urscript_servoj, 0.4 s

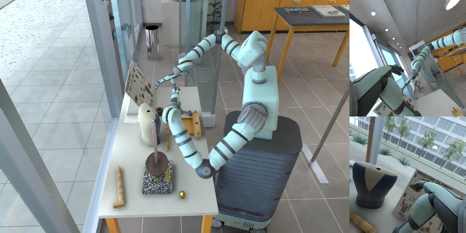R joints 110 68 -104 107 -114 28 -117, 572 -105 242, 0 39 -92, 96 26 12, 81, tips 13 -31 89, 17 110 90, 3 111 91. L joints 40 43 2 116 132 -81 11, 439 123 345, -9 -72 -69, -37 67 -64, 81, tips 12 27 93, 18 -105 94, 3 -106 95. Torso joints 206. Base. Camera 190 1175 1142, 20 -74 -64, -97 -25 -1
servoj([1.9185, 1.1809, -1.8152, 1.8667, -1.9972, 0.4889, -2.0359]) # right
rq_move(0) # right
set_thumb([0.013, -0.031, 0.089]) # right
set_index([0.017, 0.110, 0.090]) # right
set_middle([0.003, 0.111, 0.091]) # right
servoj([0.7030, 0.7421, 0.0387, 2.0171, 2.2981, -1.4210, 0.1886]) # left
rq_move(0) # left
set_thumb([0.012, 0.027, 0.093]) # left
set_index([0.018, -0.105, 0.094]) # left
set_middle([0.003, -0.106, 0.095]) # left
set_torso([0.206])
set_base([0.000, 0.000, 0.0000])

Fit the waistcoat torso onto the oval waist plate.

servoj([1.9261, 1.1737, -1.8086, 1.8612, -2.0322, 0.4774, -2.0492]) # right
set_thumb([0.013, -0.032, 0.089]) # right
set_middle([0.003, 0.111, 0.090]) # right
set_thumb([0.012, 0.026, 0.093]) # left
set_middle([0.003, -0.105, 0.095]) # left
set_base([0.000, 0.000, -0.0003])
